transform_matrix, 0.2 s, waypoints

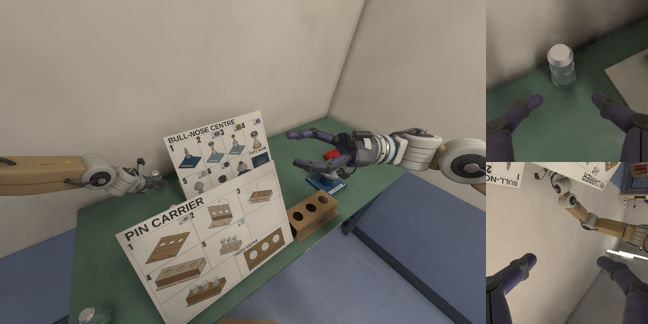R 400 -93 392, -1 100 0, -100 -1 0, 75, tips 0 -46 146, 0 45 147. L 566 393 59, 62 11 -78, 17 -99 -1, 59, tips 0 38 146, 0 -38 146. Base. Head 3 41. Camera 102 4 611, 75 4 -66, 5 -100 0
right matrix: 0.003 -1.000 -0.010 0.400 0.001 -0.010 1.000 -0.093 -1.000 -0.003 0.001 0.392; gripper: 0.075; thumb: 0.000 -0.046 0.146; index: 0.000 0.045 0.147
left matrix: 0.770 0.171 0.615 0.566 0.129 -0.985 0.112 0.393 0.625 -0.006 -0.780 0.059; gripper: 0.059; thumb: 0.000 0.038 0.146; index: 0.000 -0.038 0.146
base: 0.000 0.000 0.000
head: 0.049 0.719

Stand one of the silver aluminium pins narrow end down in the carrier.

right matrix: 0.002 -1.000 -0.010 0.400 0.001 -0.010 1.000 -0.093 -1.000 -0.002 0.000 0.392; thumb: 0.000 -0.047 0.146; index: 0.000 0.046 0.147
left matrix: 0.762 0.186 0.620 0.600 0.140 -0.982 0.123 0.404 0.632 -0.007 -0.775 0.052; gripper: 0.060
base: 0.000 0.000 -0.001
